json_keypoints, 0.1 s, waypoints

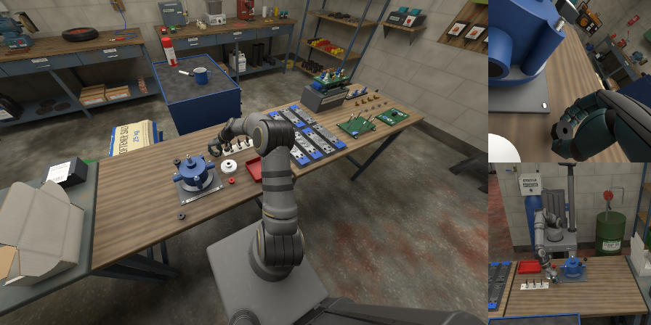R 580 1 31, -1 1 -100, 70 71 0, 23, tips 12 20 104, 21 55 105, 5 55 105. Base. Camera 8 124 660, 56 -28 -78, -45 -89 0
{"arm": {"points": [581.5, 0.1, 151.1, 565.4, -14.4, 31.1, 595.5, 16.0, 31.0], "thumb": [11.9, 19.7, 104.3], "index": [20.5, 55.2, 105.3], "middle": [5.2, 55.1, 105.1]}, "base": [0.0, 0.0, 0.000]}

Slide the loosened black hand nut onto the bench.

{"arm": {"points": [581.2, 0.2, 139.2, 570.8, -9.4, 19.2, 590.7, 10.6, 19.2], "thumb": [11.9, 21.2, 103.8], "index": [20.5, 54.7, 104.8], "middle": [5.2, 54.6, 104.6]}, "base": [-0.4, -0.8, 0.000]}
